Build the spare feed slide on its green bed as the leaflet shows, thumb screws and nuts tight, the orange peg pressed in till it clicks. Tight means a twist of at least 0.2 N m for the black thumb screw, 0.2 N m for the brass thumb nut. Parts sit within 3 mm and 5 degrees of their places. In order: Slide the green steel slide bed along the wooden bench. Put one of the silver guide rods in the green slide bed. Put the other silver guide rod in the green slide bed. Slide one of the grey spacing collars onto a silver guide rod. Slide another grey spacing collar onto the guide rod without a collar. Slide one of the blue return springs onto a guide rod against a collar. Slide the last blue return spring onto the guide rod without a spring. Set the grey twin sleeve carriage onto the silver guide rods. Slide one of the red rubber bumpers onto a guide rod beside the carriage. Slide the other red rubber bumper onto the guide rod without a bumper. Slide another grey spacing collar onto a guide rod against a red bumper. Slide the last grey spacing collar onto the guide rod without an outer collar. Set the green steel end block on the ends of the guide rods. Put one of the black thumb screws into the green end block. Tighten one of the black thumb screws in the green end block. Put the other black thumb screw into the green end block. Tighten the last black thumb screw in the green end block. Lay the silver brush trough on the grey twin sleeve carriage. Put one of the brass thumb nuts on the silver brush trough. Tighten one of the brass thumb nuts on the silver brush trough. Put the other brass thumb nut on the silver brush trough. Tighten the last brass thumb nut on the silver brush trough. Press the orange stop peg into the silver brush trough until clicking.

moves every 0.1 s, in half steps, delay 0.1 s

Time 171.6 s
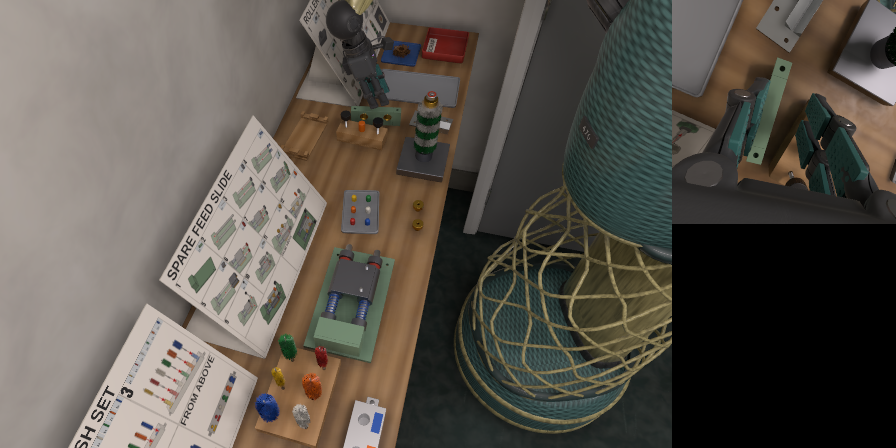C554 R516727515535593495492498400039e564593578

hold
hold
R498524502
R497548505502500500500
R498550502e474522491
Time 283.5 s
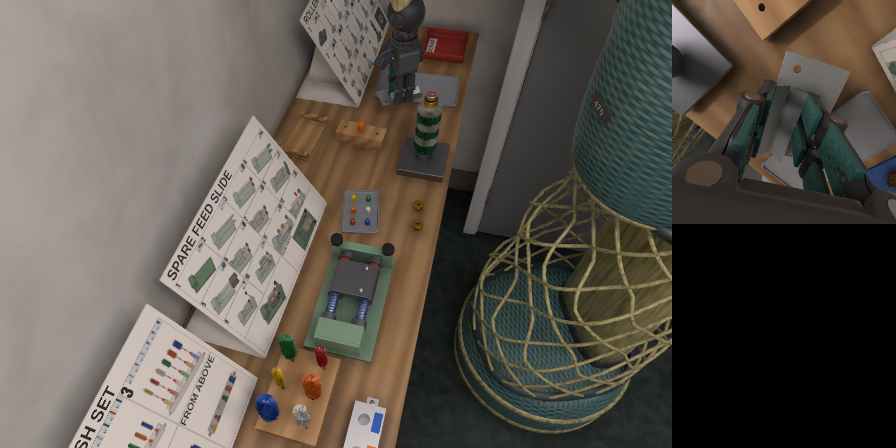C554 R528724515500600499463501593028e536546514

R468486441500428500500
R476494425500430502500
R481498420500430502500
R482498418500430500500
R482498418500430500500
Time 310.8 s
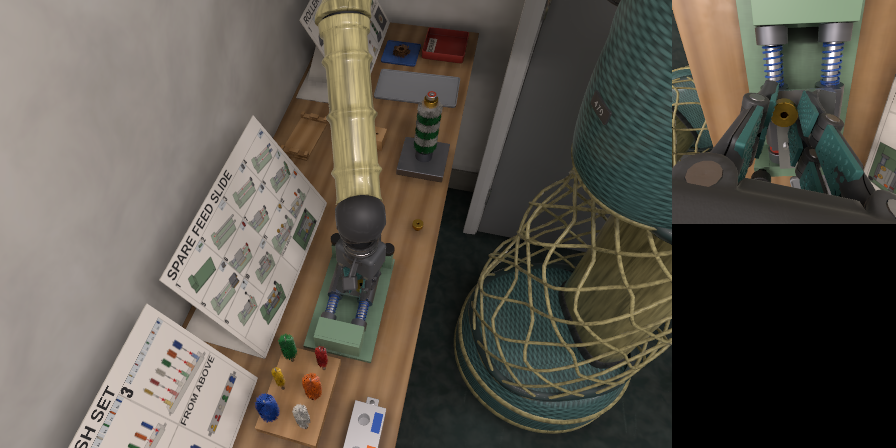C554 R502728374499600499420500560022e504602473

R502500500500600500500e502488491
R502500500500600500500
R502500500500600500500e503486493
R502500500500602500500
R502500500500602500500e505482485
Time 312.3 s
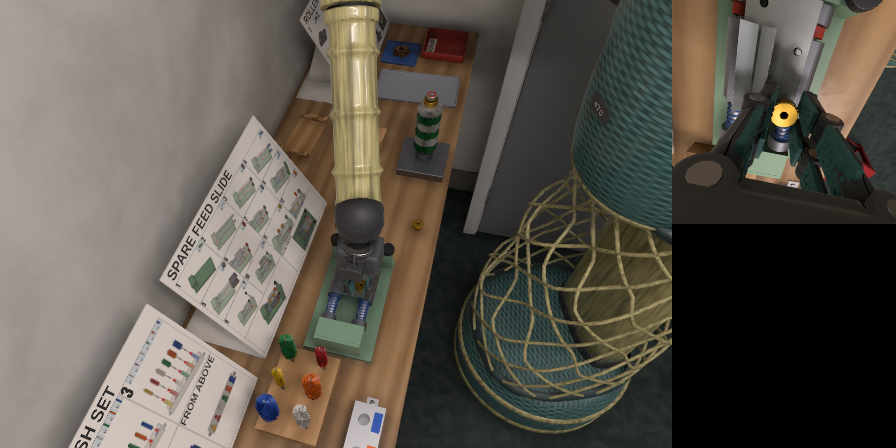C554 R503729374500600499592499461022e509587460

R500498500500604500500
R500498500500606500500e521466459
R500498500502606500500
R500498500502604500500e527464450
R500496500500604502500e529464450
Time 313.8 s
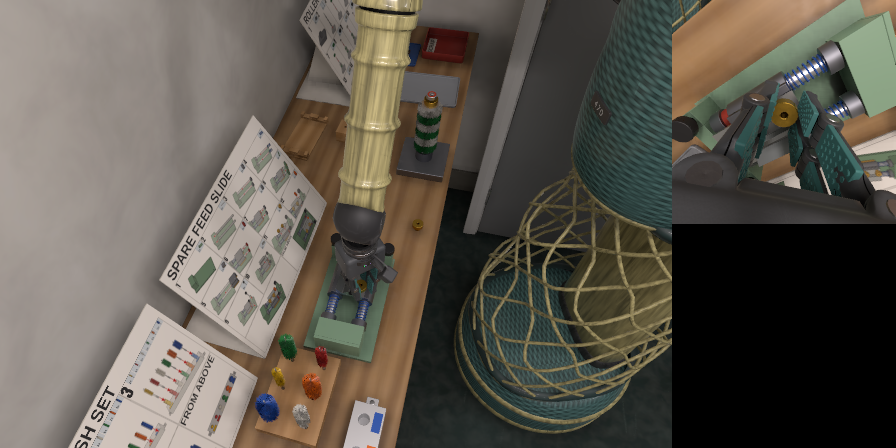C554 R503729374500600499411500454022e526567429

hold
hold
R500500498500498500500
R500500500500468500500
R502500500500426500500
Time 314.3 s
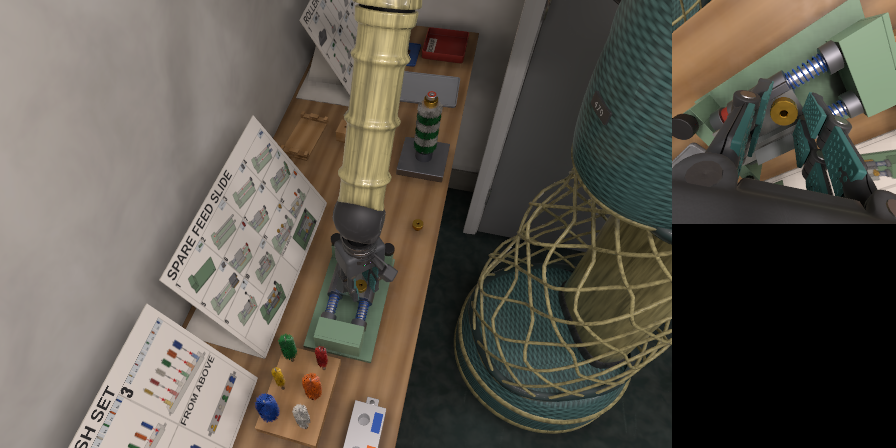C554 R503728374500600499413500450033e526566430

R502500500500404500500e467524551
R500502500500398500500
R500502500500398500500e464534558
R502502500500398500500
R502500500500398500500e471536550
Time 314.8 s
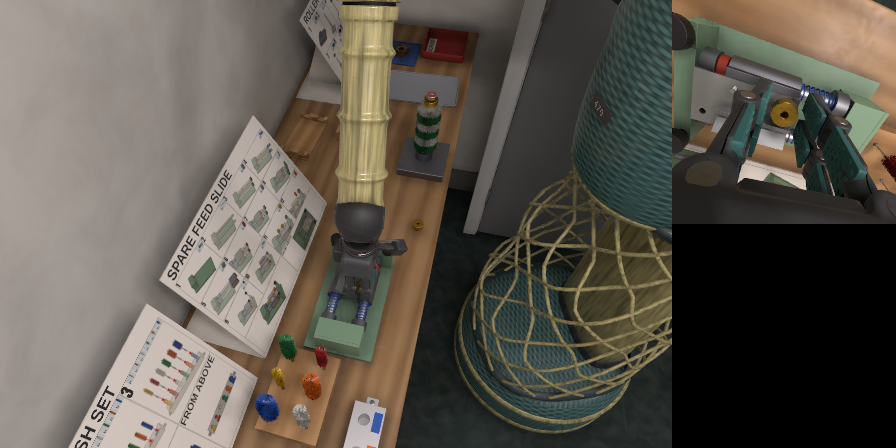C554 R503728374500600499488499401033e518573443

R502500500500398500500
R500500500500398500500e476536545
R502500498500398500500
R502502500500398500500e481536538
R500500500500398500500
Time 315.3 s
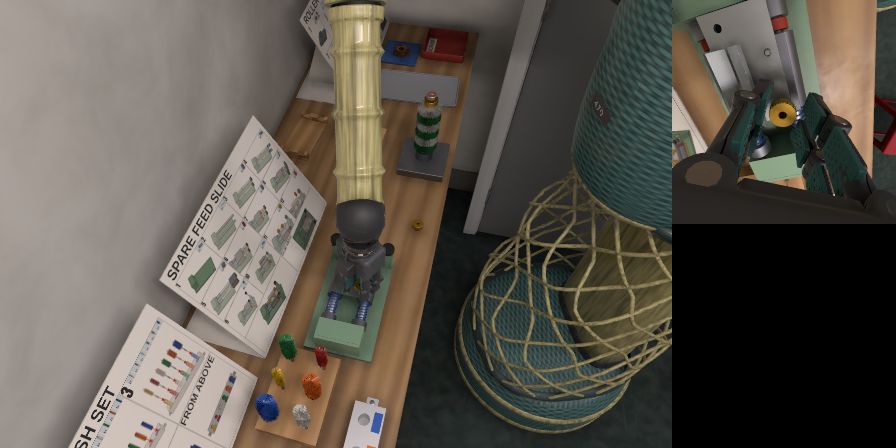C554 R503728374500600499577500436033e511582456

R502500500500398500500e486532531
R502500498500396500500
R502502500502396500500e488530525
R500500498500398500500
R500500500500398500500e490526524
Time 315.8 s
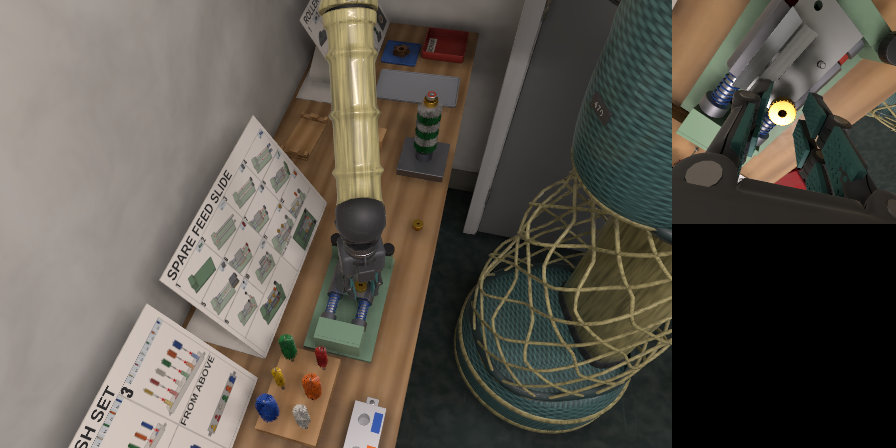C554 R503728374500600500596500529033e507591464

R500500500500398500500
R500502500500398500500e493520518
R502500500500398500500
R500500500500398500500e495520515
R500500500500398500500
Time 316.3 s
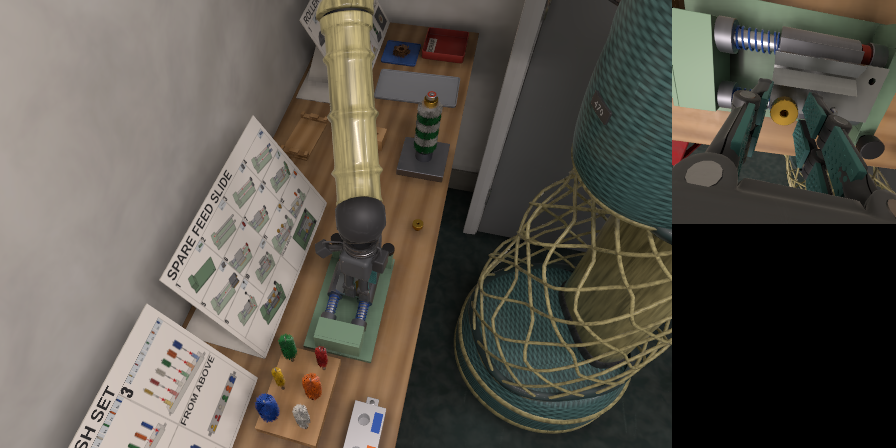C554 R503728374500600499528501596033e505597469

R502500500500398500500e496518511
R502500498500400500500
R500502500500402500500e496518511
R500500500500402500500
R500500500500426500500e498512509
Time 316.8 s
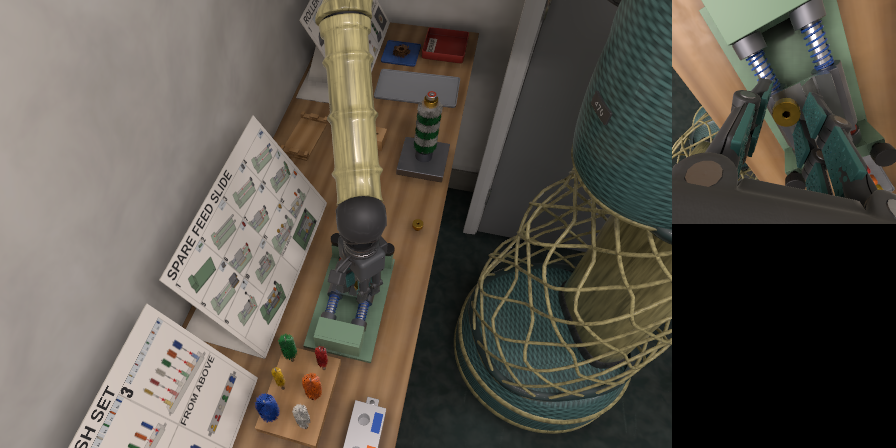C554 R503729374500600500437500578033e504601473

R500500500500466500500
hold
hold
R502500498500500500480
hold
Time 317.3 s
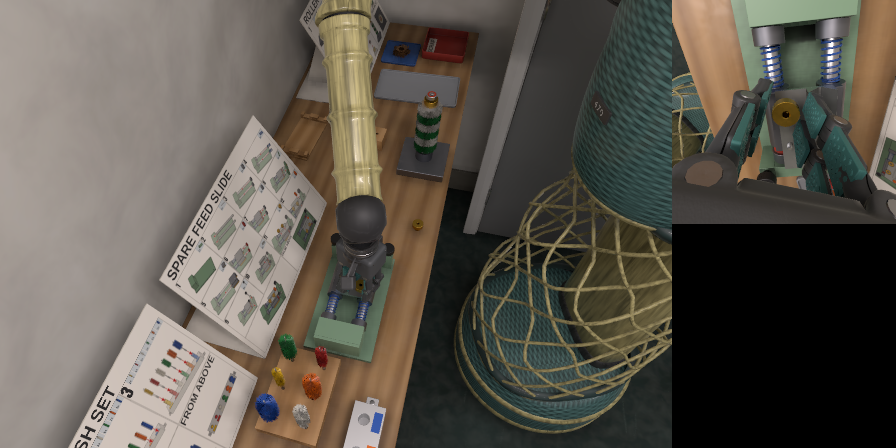C554 R503729374500600499420500560033e504603474

R500500500
hold
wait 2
R504500499500522498500
R504500499500564498500e501494496
R504500499500592500500e501494496
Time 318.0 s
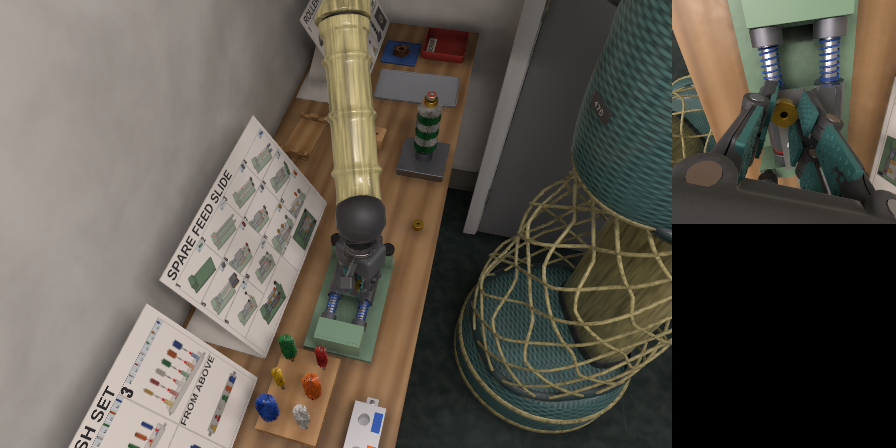C554 R502729374500600499424500565022e504602473

R502500500500600500500
R502500500500602500500e504484487
R502500500500602500500
R502500500500602500500e504484489
R502500500500600500500
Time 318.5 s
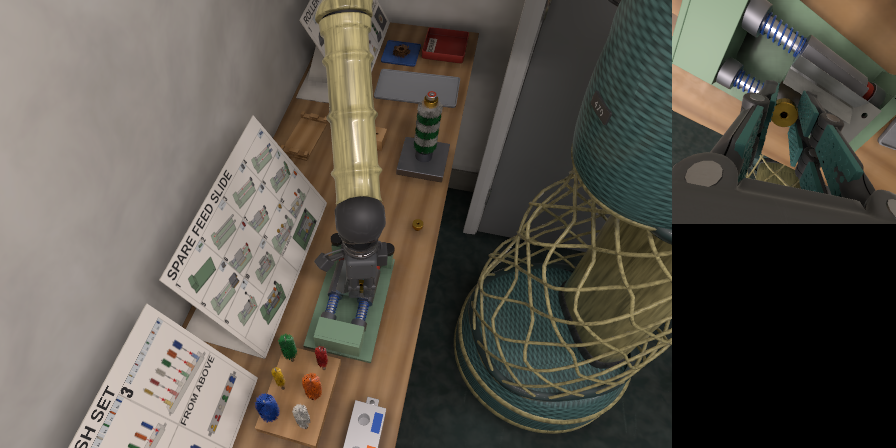C554 R502729374500600500507500600022e505598470

R502500500500600500500e505482485
R502500500500600500500e505482485
R502500500500600500500e505482485
R502500500500602500500
R502500500500602500500e508476480
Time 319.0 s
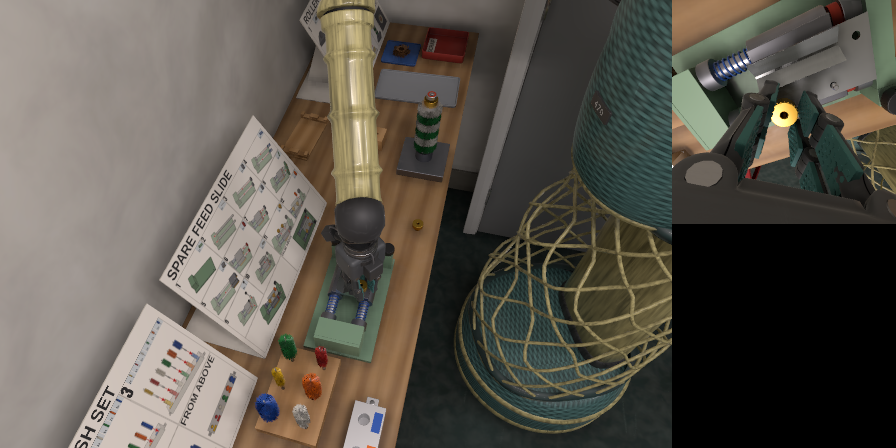C554 R502729374500600499586500551022e506594467

R502500500500600500500
R502500500500600500500e510474478
R502500500500602500500
R502498502500604500500e514472469
R502498502500604500500
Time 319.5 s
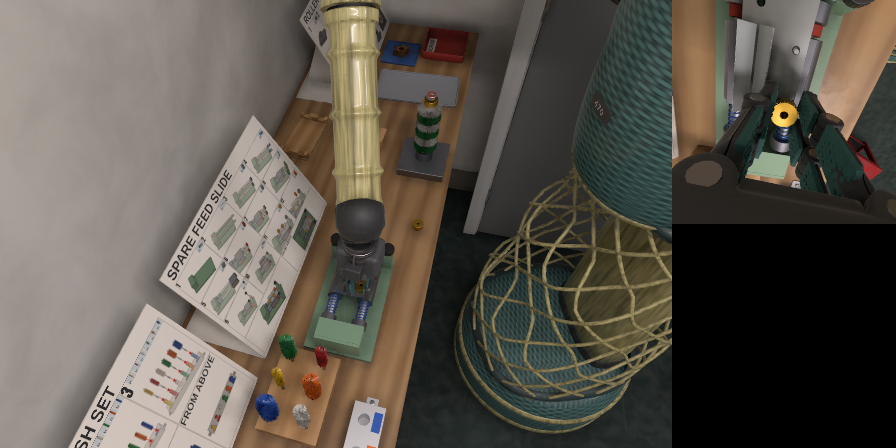C554 R503729374500600499590500457022e509586460

R502498502500606500500e518468464
R502498502502606500500
R500498502502606500500e522468457
R500498502502606500500
R500498502500604500500
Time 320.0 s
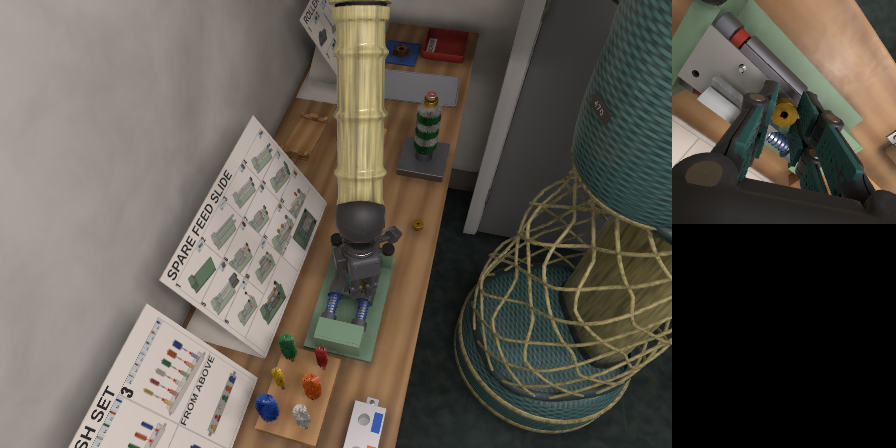C554 R503729374499600499512499401022e514577449

R500498502500604500500e531466447
R500498500500606500500
R500496502500606500500e536470444
R500496500500602500500
R500496500502570500500
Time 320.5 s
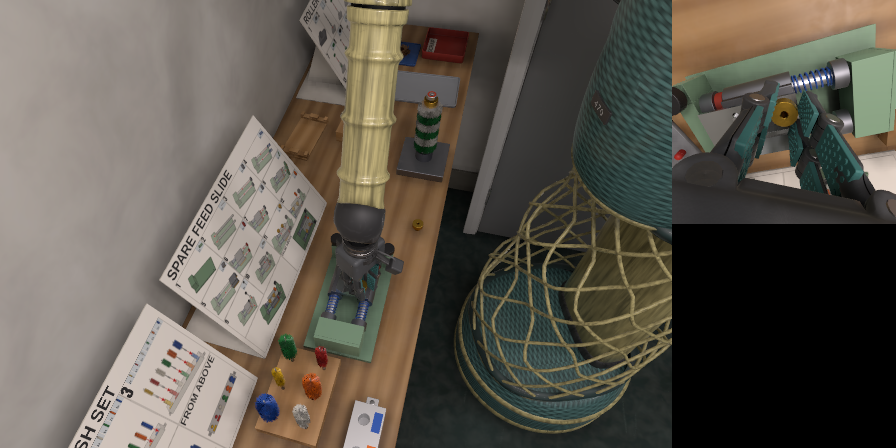C554 R503729374500600499422499437022e523569434

hold
R498496500500504500500
hold
R500500500
hold
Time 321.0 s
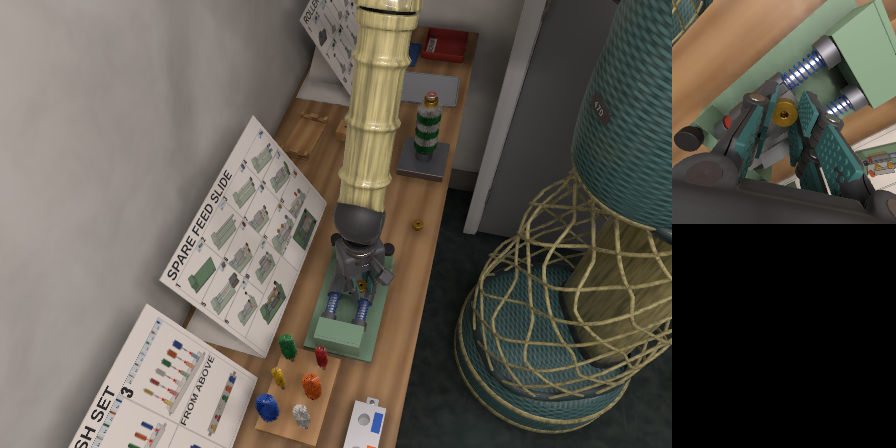C554 R503729374500600499407500464022e527567429

hold
hold
R502500500500500500511
hold
R500500500
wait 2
R500498500500472500500
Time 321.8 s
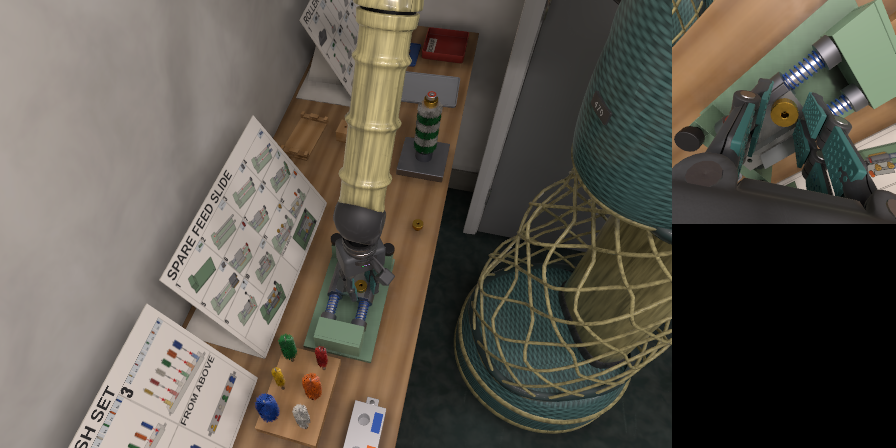C554 R503729374500600499407500464033e527566429

R500498500500430500500e475514539
R500498502500404500500
R500500502500398500500e463530560
R500502500500398500500
R502502498500398500500e467536553
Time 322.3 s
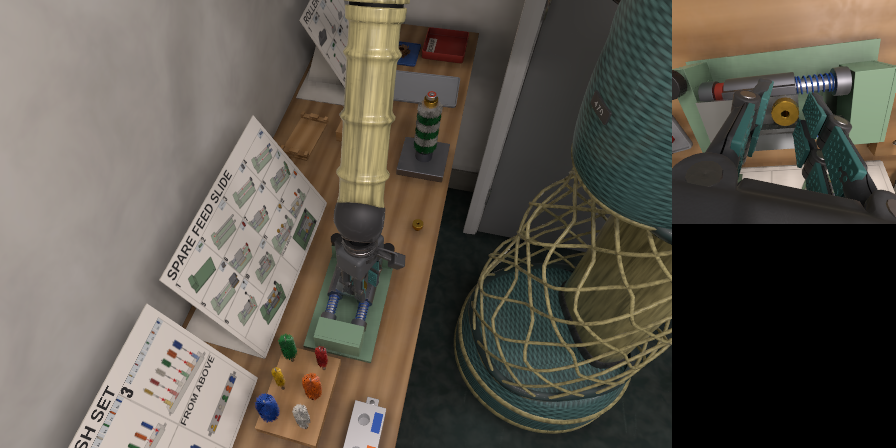C554 R503728374500600499447499415033e520571439

R502500498500398500500
R502500500500398500500e473536550
R500500500500398500500
R500502500500398500500e478536543
R502500500500398500500
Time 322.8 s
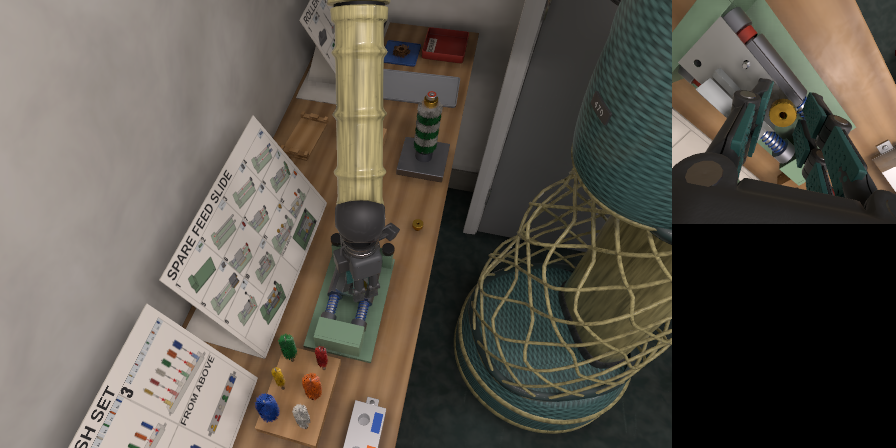C554 R503729374500600499533499406033e512580453

R502500500500398500500e484532534
R502500500500396500500
R500502500500396500500e487530529
R500500500500398500500e487530529
R502500500500398500500
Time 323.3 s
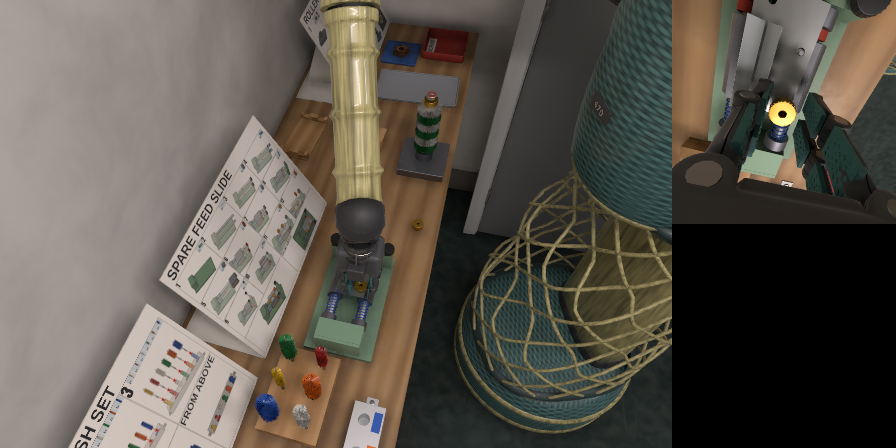C554 R503729374500600499599500486033e508589463

R502502500500398500500e492524520
R502500498500398500500e492526520
R500500500500398500500e493524518
R500500500500398500500
R500500500500398500500e495520515
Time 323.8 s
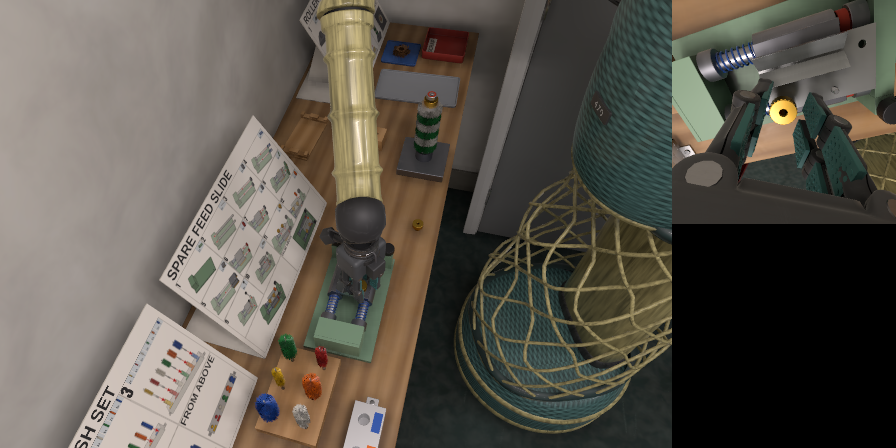C554 R503729374500600499566500575033e506596468

R500500498500396500500
R500500498500398500500e495518515
R502500500500402500500
R502502500500402500500e496516513
R500500500500402500500
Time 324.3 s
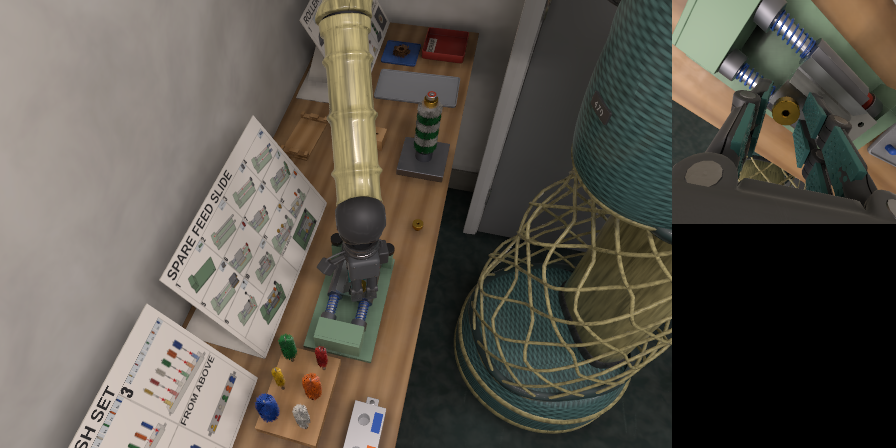C554 R503729374500600500475500597033e504600472

R500500500500422500500e498512509
R500500500500460500500
hold
hold
R500500498500502500480
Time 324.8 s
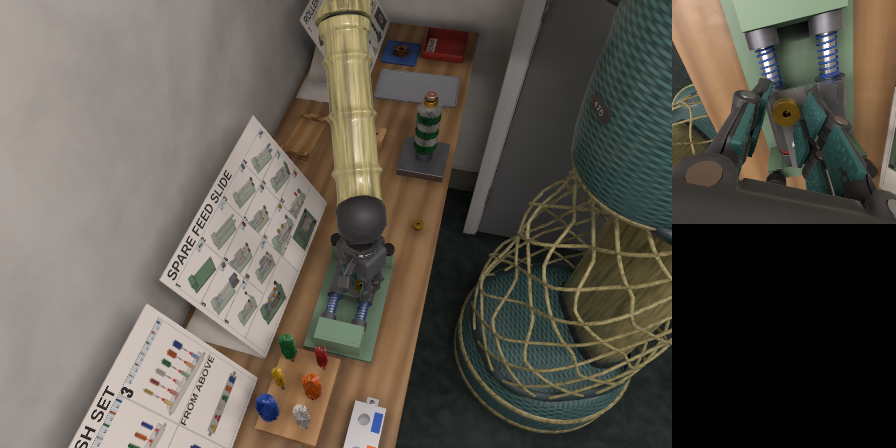C554 R503729374500600500427500569033e504603474

hold
hold
R504500499
R504500499500520500500
R504500499500560500500e501494496
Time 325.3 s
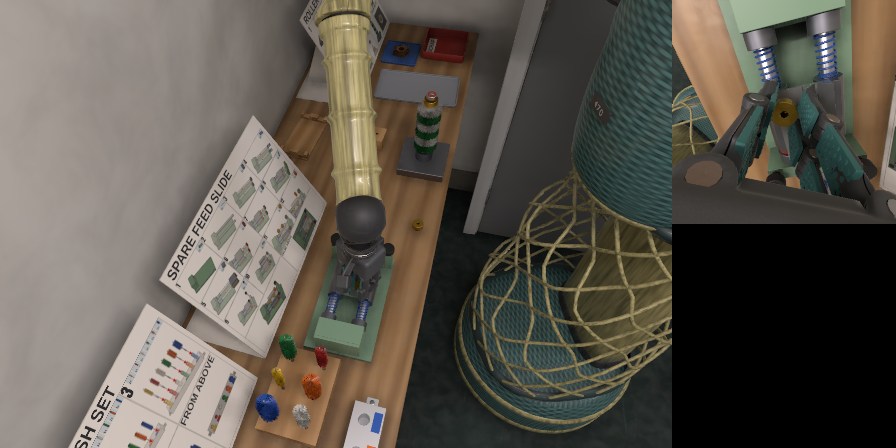C554 R502729374499600500428500569022e504603474

R504500499500590500500
R504500499500600500500e502488491
R504500499500600500500
R504500499500600500500e504484489
R504500499500602500500
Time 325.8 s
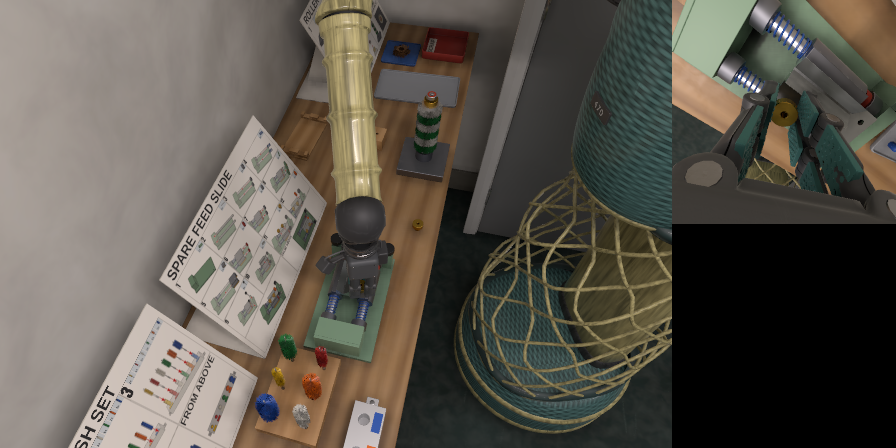C554 R502729374500600500497500600022e505600471

R504500499498602500500e504484489
R504500499500602500500
R502500500500602498500e505482485
R502500500500602500500e505482485
R502500500500602500500
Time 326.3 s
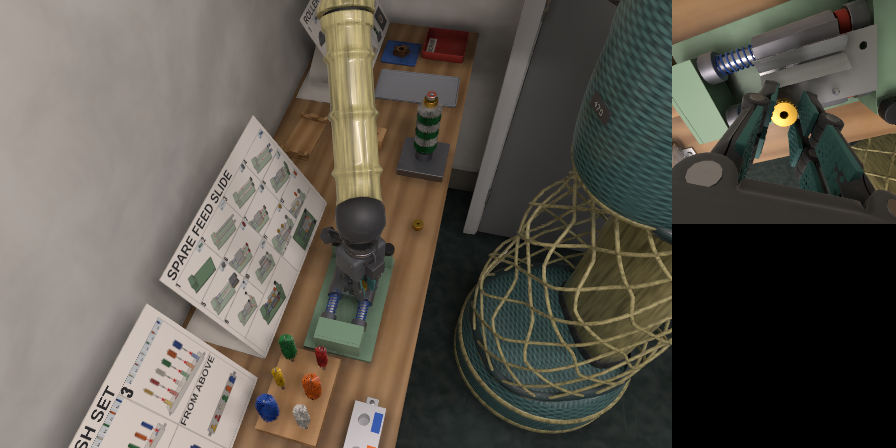C554 R503729374500600499581501559022e506595467

R502500500500602500500e508476480
R502500500500602500500
R502500500500600500500e511474473
R502500500500602500500
R502498500500604500500e513472471
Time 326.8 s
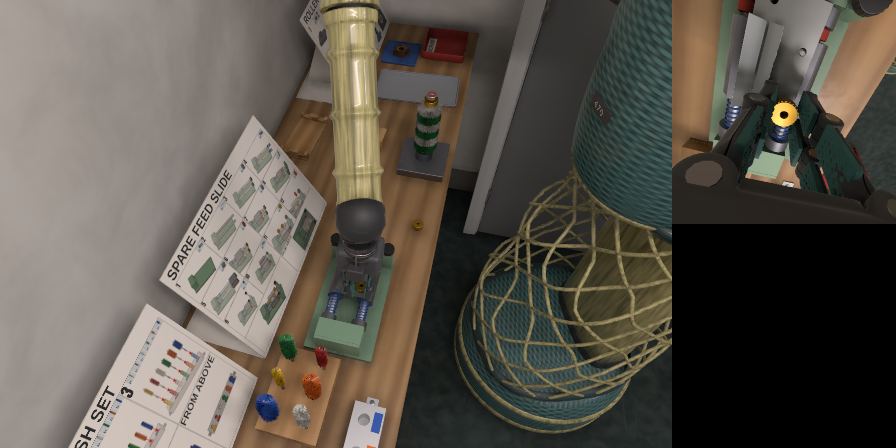C554 R503729374500600499597500476022e508588461

R502498500500604500500
R502498502500606500500e518468464
R502498500500606500500
R502498500500606498500
R502498500500606498500e526466454
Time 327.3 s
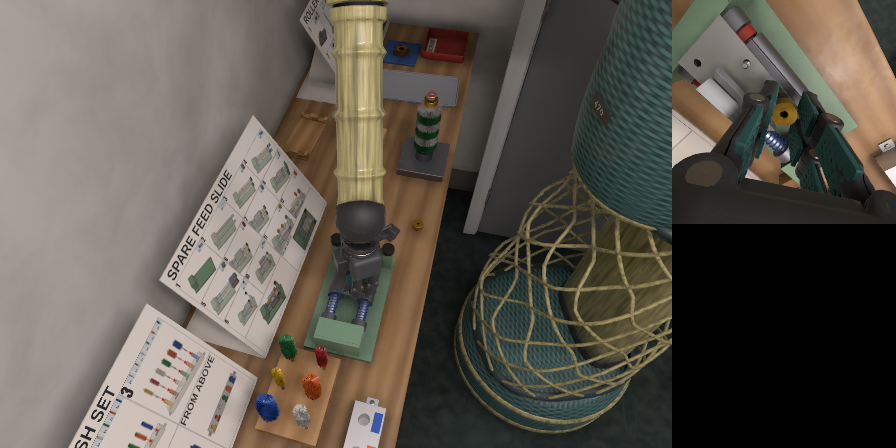C554 R503729374499600499522499402022e513579452

R502498502502606500500e528468454
R500498502502606500500
R500498500500604500500
R500498500500604500500e536470442
R500496500502604500500
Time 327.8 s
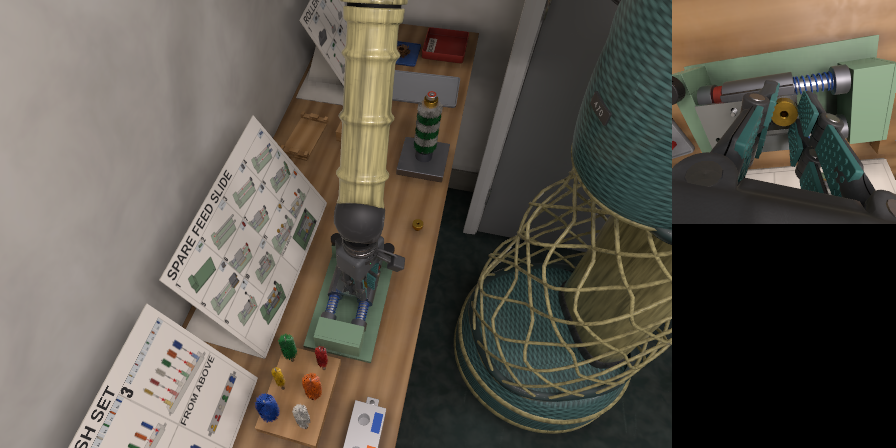C554 R503729374500600499429499430022e521570437

R500496500502572500500e527482460
R500496500500530502500
hold
R500496502500500500500
hold
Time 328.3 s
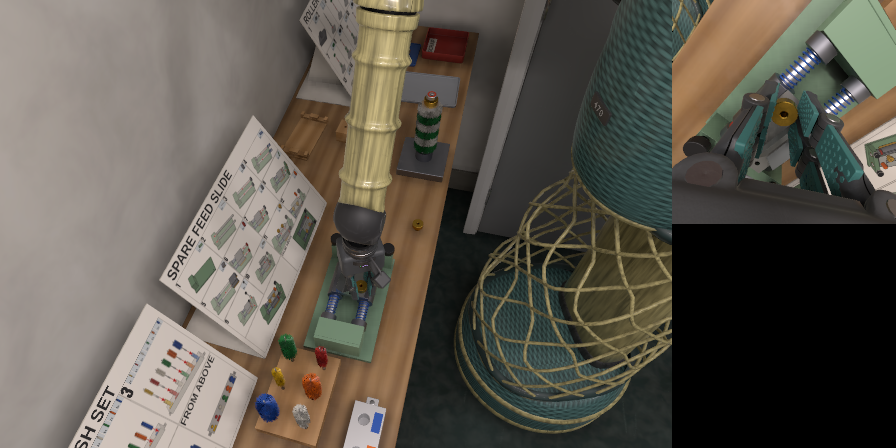C554 R503729374500600499403500476022e527567429

R500500500
hold
hold
hold
hold
R500500500500500500511
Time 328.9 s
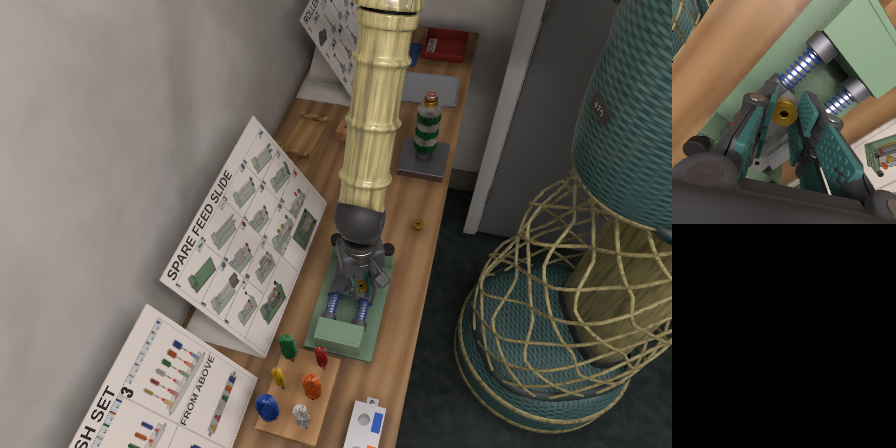C554 R503729374500600499403500476022e527567429

hold
hold
hold
R502498500500474500500
R500498500500430500500e476514537
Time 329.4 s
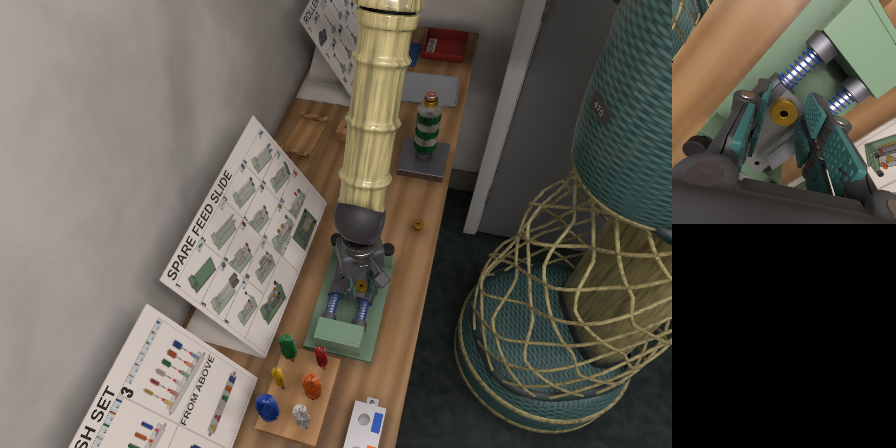C554 R503729374500600499404500473033e527567429

R498498502500402500500e464524558
R500500502500394500500e461530562
R502502500500392500500
R502502498500392500500e466538555
R502500500500394500500
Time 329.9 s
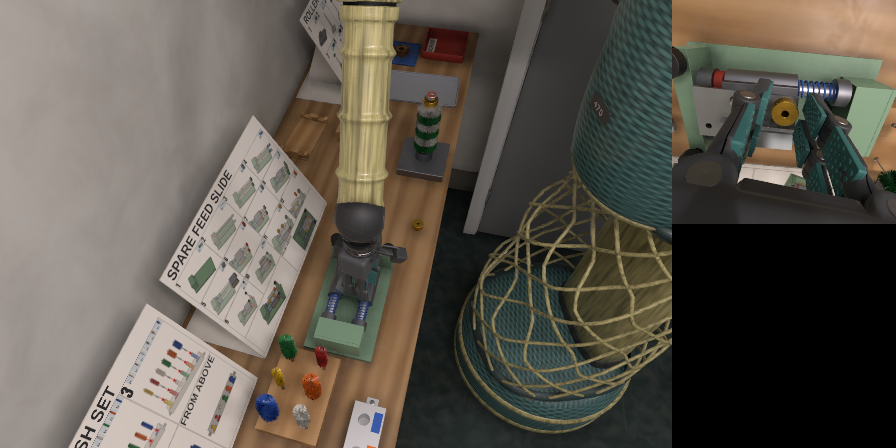C554 R503729374500600499466499406033e518573442

R500500502500394500500e471538552
R500500500500392500500
R502502500500392500500e478538543
R502502498500394500500
R500500500500396500500e484534534
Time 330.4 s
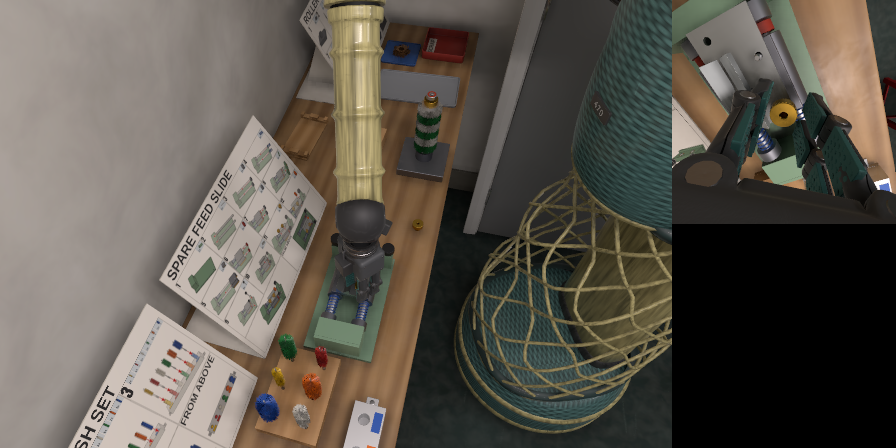C554 R503729374500600499563499423033e511583456

R502500500500398500500e484534534
R502500500500398500500
R500500500500398500500e490526522
R502500498500398500500e490528524
R500502500500398500500
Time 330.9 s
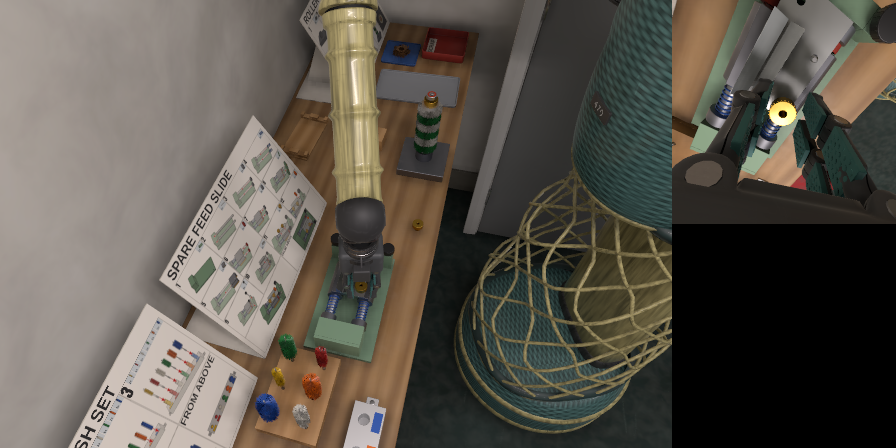C554 R503728374500600499599500511033e507591465

R500500500500398500500e493522518
R502500498500396500500
R502500500500396500500e493522518
R500500500500398500500
R500500500500398500500e495520515
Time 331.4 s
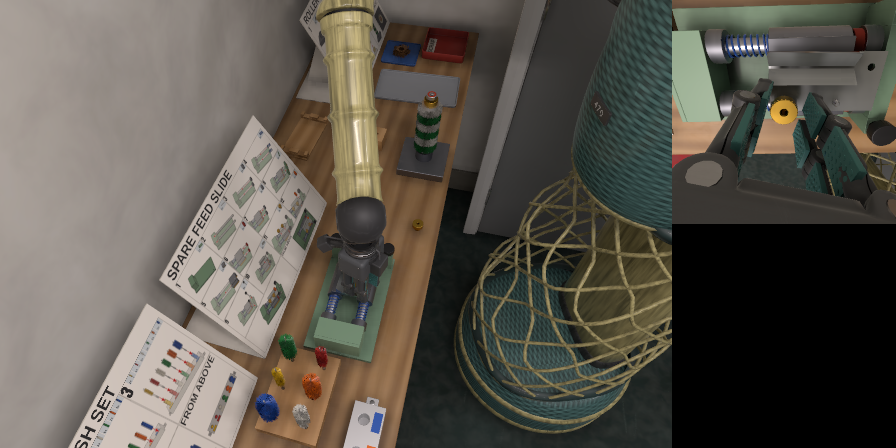C554 R503729374500600499545501589033e505597470

R502500500500398500500
R500502500500400500500e496516513
R500500498500402500500
R500500500500402500500e496518513
R500502500500402500500
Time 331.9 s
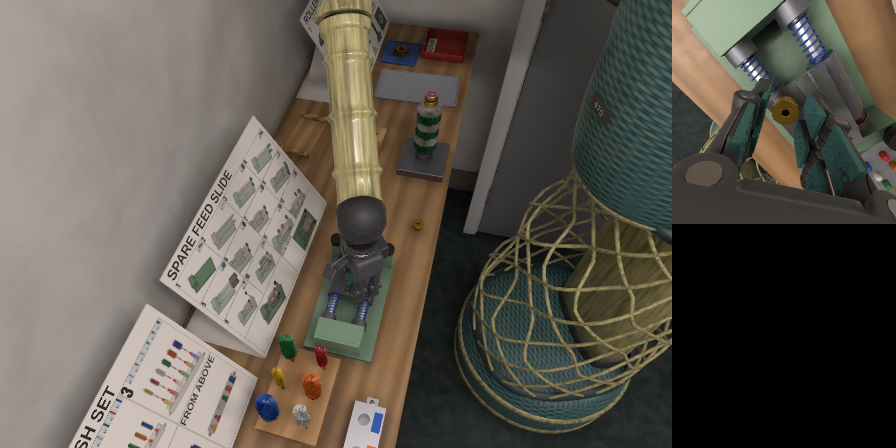C554 R503728374500600500452500588033e504601472

R500502500500424500500
R502500498500464500500e498508502
hold
R500500500
R500500500500500500480
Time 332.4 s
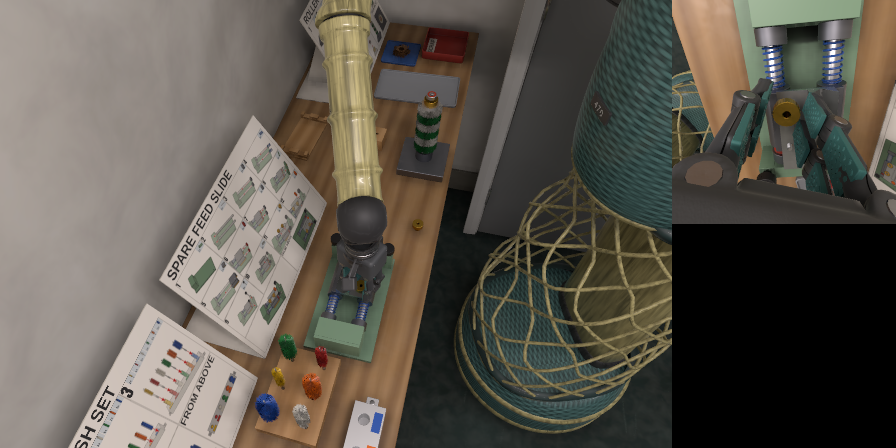C554 R503729374500600500419500559033e504604474

R500500500
hold
hold
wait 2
R504500499500524498500
R504500499498566498500e501494496
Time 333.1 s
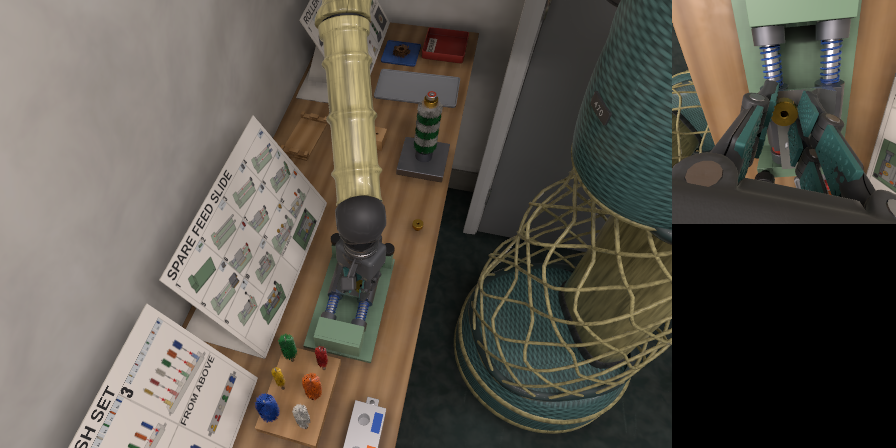C554 R502729374499600500419500559022e504604474

R504500499498592500500e502492498
R504500499500600500500
R504500499500602498500e504484487
R504500499500602500500e502488491
R504500499500602500500
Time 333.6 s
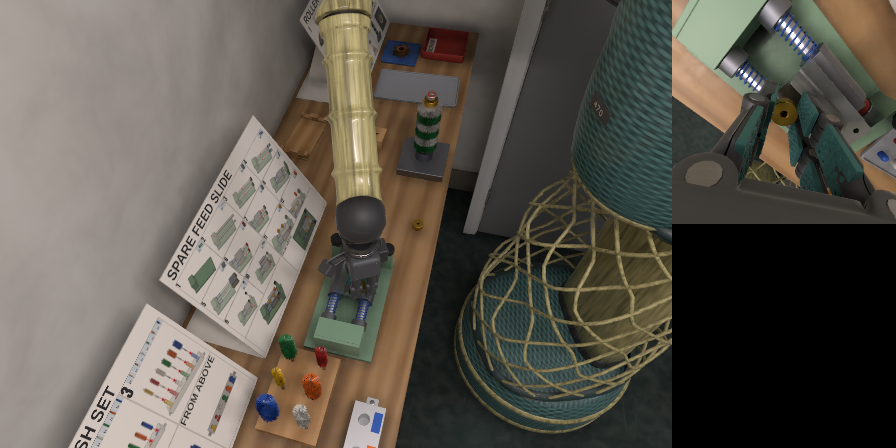C554 R502729374500600499486500599022e505600472

R502500500500602498500e504486489
R502500500500602500500e504486489
R502500500500602500500
R502500500500600500500e505480485
R502500500500600500500
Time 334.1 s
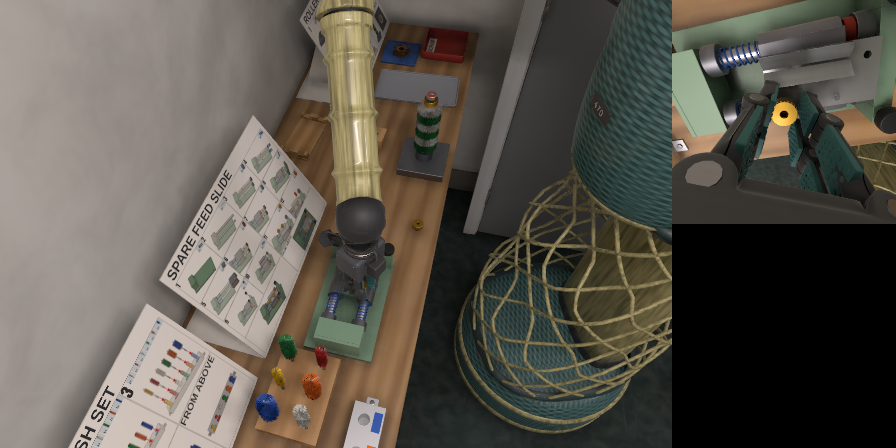C554 R502729374500600499574501567022e506596468

R502500500500600500500e507480482
R502500500500600500500
R502500500500602500500e508476480
R502500500500602500500
R502498500500604500500e512474475
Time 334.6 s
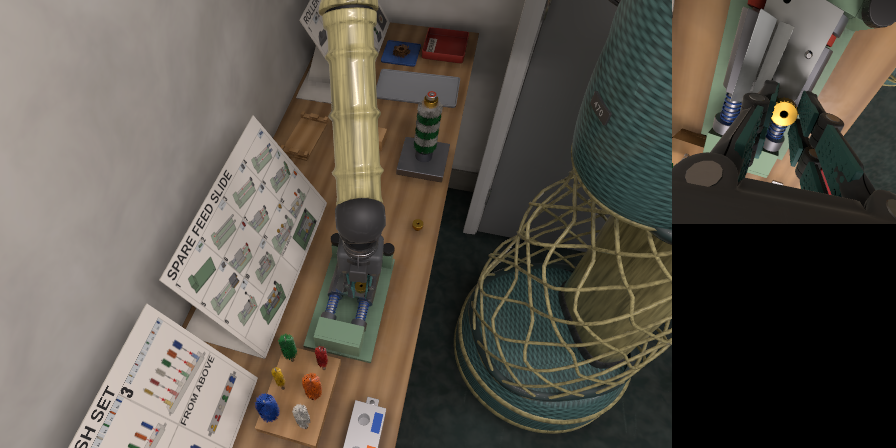C554 R503729374500600499597500477022e508590463

R502498502500606500500
R502498502500606500500e516468468
R502498500500604500500
R502498500500606500500e519466462
R502498500500606500500
